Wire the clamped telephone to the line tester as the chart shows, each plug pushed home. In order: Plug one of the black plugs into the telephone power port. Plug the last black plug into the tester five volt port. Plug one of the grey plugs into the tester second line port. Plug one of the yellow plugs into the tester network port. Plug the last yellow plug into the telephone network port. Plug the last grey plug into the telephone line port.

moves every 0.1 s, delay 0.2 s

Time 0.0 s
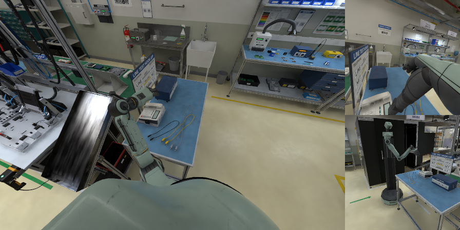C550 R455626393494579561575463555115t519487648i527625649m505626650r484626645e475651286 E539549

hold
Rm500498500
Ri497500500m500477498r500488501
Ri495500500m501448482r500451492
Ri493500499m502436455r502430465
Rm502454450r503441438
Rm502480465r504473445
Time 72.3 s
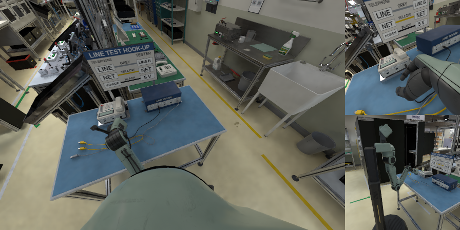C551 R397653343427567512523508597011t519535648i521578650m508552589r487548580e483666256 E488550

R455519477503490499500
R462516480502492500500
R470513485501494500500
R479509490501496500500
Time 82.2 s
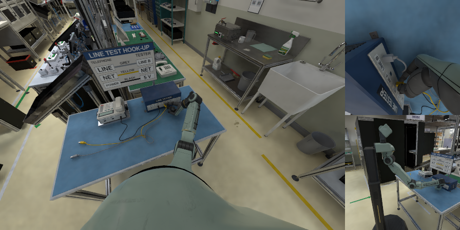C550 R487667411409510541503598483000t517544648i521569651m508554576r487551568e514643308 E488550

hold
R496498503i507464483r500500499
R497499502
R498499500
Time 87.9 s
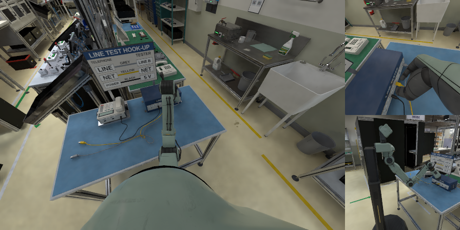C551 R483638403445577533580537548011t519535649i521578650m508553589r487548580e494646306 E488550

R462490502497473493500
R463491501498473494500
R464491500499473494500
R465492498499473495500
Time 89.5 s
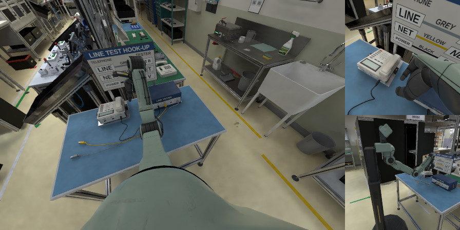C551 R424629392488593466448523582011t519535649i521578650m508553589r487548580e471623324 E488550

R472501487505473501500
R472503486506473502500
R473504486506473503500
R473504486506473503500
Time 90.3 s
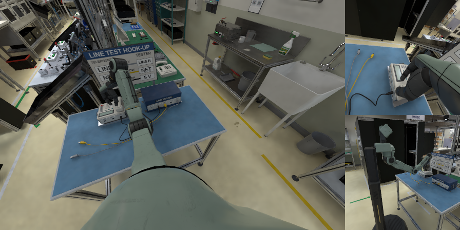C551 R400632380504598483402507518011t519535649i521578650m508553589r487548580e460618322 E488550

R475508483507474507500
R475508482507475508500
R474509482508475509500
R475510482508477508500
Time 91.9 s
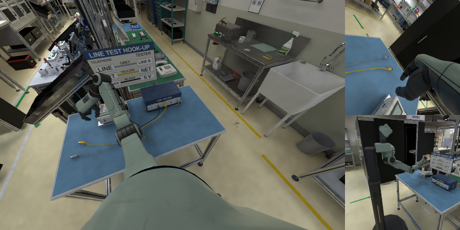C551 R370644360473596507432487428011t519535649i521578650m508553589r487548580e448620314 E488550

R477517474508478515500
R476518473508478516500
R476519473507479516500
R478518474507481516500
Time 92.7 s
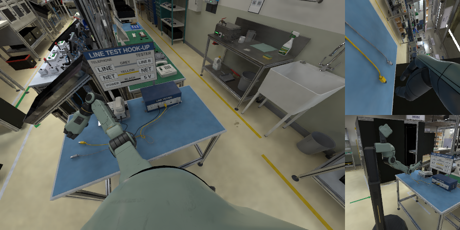C551 R349658338433574497492489401011t519535649i521578650m508553589r487548580e442624306 E488550

R496503496
hold
hold
R506507500500500504500
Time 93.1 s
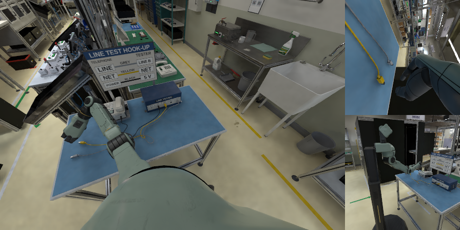C551 R347659335430571496496490401011t519535649i521578650m508553589r487548580e441625305 E488550

R511515501500501508500
R513522501500501508500
R511525501500501507500
R508525500500500504500
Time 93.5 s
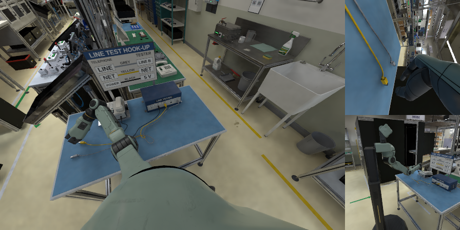C551 R350665336424565496496490401011t519535649i521578650m508553589r487548580e446631303 E488550

R505522500
R503516500
R502511500
R501505500
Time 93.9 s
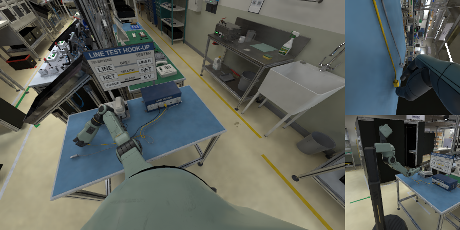C551 R352674336421562496497490401011t519535649i521578650m508553589r487548580e449634302 E488550

hold
hold
Rt500504500i500497500
Rt500505500i500496500
Rt500505500i500496500
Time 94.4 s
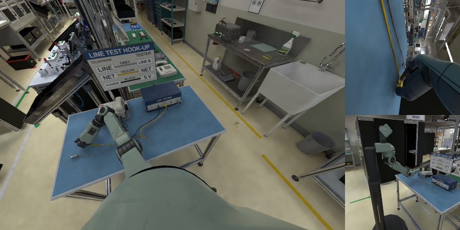C551 R353676336422562496497490401010t519535649i521578650m508553589r487548580e449634302 E488550

Rt500505500i501496500
Rt500505500i501496500
Rt500505500i501496500
Rt500500499i500498500
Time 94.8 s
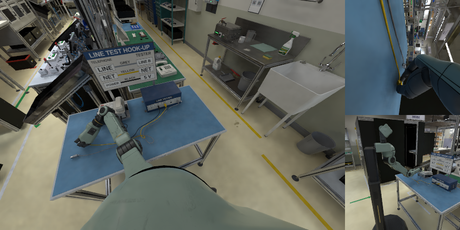C551 R353676336422562496497490401002t520542649i522572650m508553589r487548580e449634302 E488550

Rt500505498i500495498m500500499r500500499
Rt501511496i501490496m500500496r500500497
Rt501516495i502486495r500500496
Rm500500496
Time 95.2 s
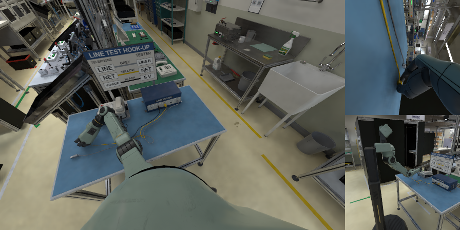C551 R353676336422562496497490401000t519543648i521570650m508553588r487549578e449634302 E488550

Rm500500496r500500497
Rt502514496m500500496r500500497
Rm500500496r500500497
Rm500500496r500501497
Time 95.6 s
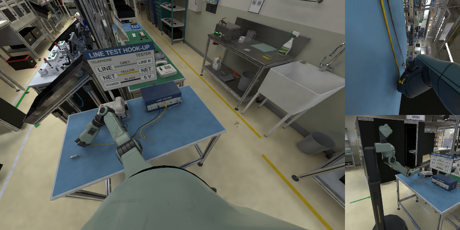C551 R353676336422562496497490401000t519544648i521571650m508553582r487549574e449634302 E488550

R500495500r500501497
R501485500m500500497r500501497
R503479501503502499500
R505478501507505496500m500501497r500501498
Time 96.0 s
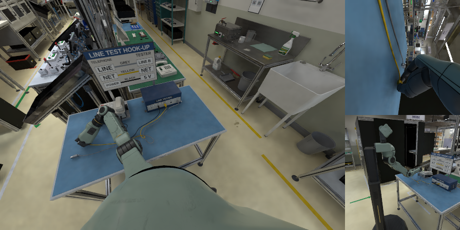C551 R353673336422562497497490401000t519544648i521571650m508553578r487550570e449634302 E488550

R506479501510506493500
R509479502512508491500
R511479503513509490500r500501499
R512480503515510489500
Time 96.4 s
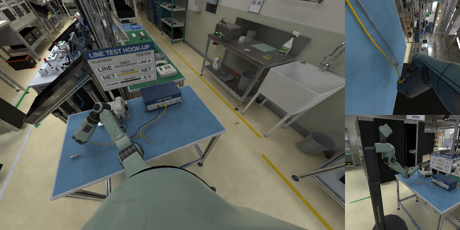C551 R356663337428569513487506401000t519544648i521571650m508554576r487551568e451639297 E488550

R514481504517512488500
R517483506519513487500
R518486507520513486500
R518490507519513486500
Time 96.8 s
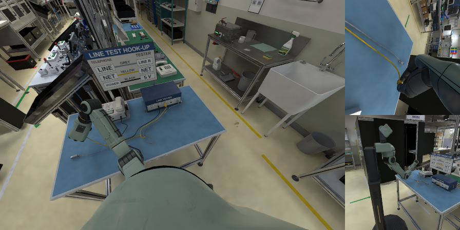C551 R363655341446572543474534410000t519544648i521571650m508554576r487551568e450643291 E488550

R519494507519513486500
R519497508519513486500
R520499509519513486500
R520502509520513486500
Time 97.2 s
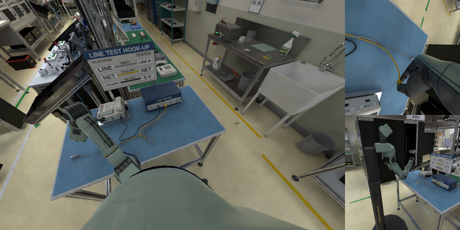C551 R373652345471564571468563430000t519544648i521571650m508554576r487551568e447646283 E488550

R520505509520513486500
R521509509519513485500
R521512510519513485500
R520516511520513486500
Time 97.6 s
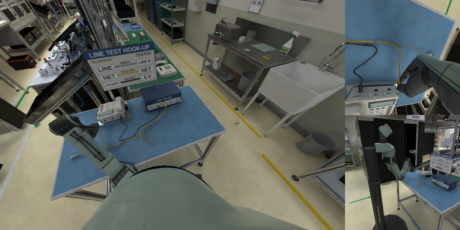C551 R383652351499543590472586458000t519544648i521571650m508554576r487551568e447649275 E488550

R519519511520513486500
R517520511517511487500
R512518513514508490500
R506513514509505494500
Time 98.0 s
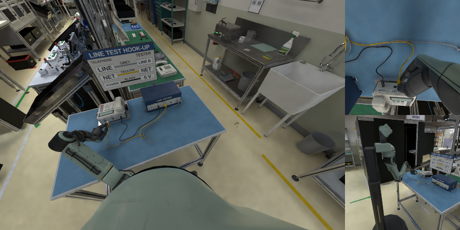C551 R393658356523515596485598489000t519544648i521571650m508554576r487551568e449653268 E488550

R501507513503502497500
R499503510
hold
hold
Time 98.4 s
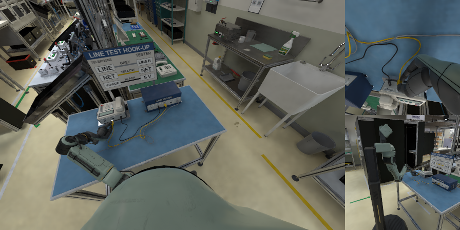C551 R395661361528505596490599497000t519544648i521571650m508554576r487551568e448652269 E488550

R499502501
R497510505
R495517510499500501500
R495513511
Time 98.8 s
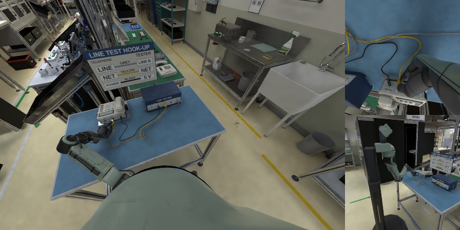C551 R394663363528506596490599497000t519544648i521571650m508554576r487551568e448652270 E488550

R496504509
R498500506
R499500504
hold
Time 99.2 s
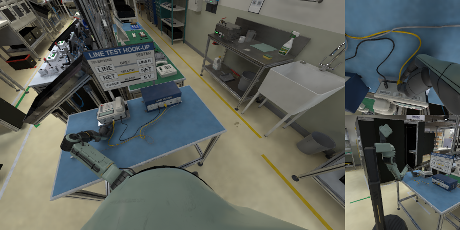C551 R392667366528507596490599496000t519544648i521571650m508554576r487551568e447650272 E488550

hold
hold
R500499501
hold
R499499502
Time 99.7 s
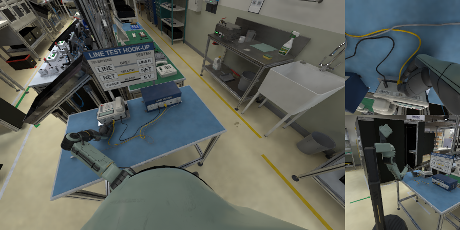C551 R392667367528507596490599496000t519544648i521571650m508554576r487551568e446650272 E488550

R499500503
R499500505
R498500505
hold
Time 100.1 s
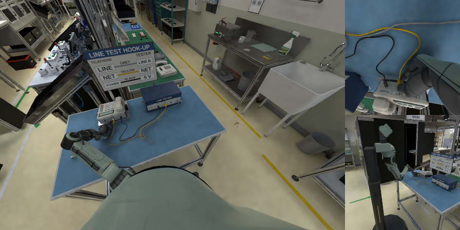C551 R392667368528507596490599496000t519544648i521571650m508554576r487551568e446649273 E488550

hold
hold
R500500503t503521492i504479492m500500501
R500499505t504528488i505472488
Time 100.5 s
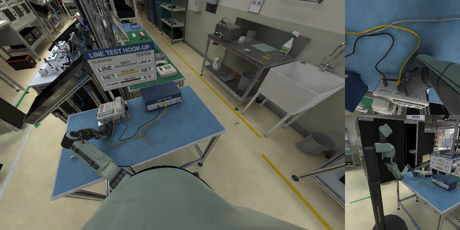C551 R391666369528507596490599496000t519544648i521571650m508554576r487551568e445649273 E488550

R499499506i505472487
R499500506t504528488i504471487
R499499507m500500499
R499499507
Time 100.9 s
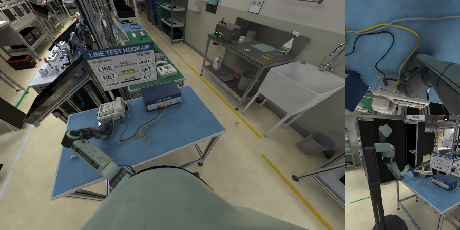C550 R391666370528507596490599496000t520545648i523570650m508554576r487551568e445648275 E488550

R498499508
R498499509
R499499508
hold
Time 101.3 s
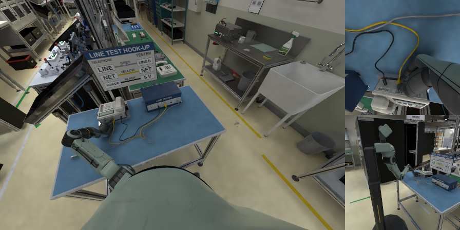C550 R390666372528507596490599496000t520545648i523570650m508554576r487551568e444647276 E488550

hold
R500499504
R500500502
R501500500
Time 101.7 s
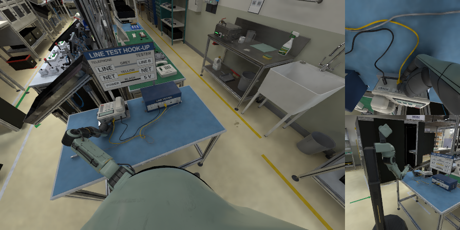C550 R390666372528507596490599496000t520545648i523570650m508554575r487551568e444647276 E488550

R501500498
hold
hold
Rt502515495i502485495
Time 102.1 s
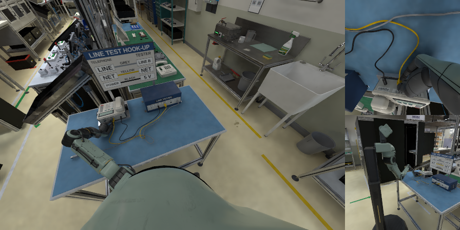C551 R390666371528507596490599496000t520545648i522570650m508554575r487551568e445648275 E488550

Rt501500500i500499500
Rt500499500i500501500
hold
Rt500500499i500500499
Rt500499500i500500499
Rt500495500i499504500m500500501r500500501
Rt500491500i498507500m500499506r500498505
Rt500493500m500499507r500499506
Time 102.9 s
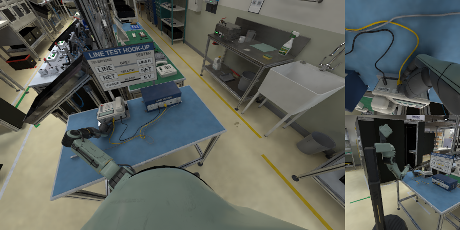C551 R391666371528507596490599496002t519542648i522573650m508554575r487551568e444648275 E488550

Ri499502500r500499506
Ri500499500m500497505r500499506
Rm500498505r500499506
Rr500499504
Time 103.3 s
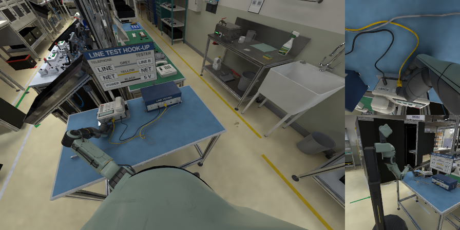C551 R390666371528507596490599496012t519535648i520580650m509553582r487550574e444648275 E488550

Rm499500503
Rm499501502
R498499495
R493498485m500501501
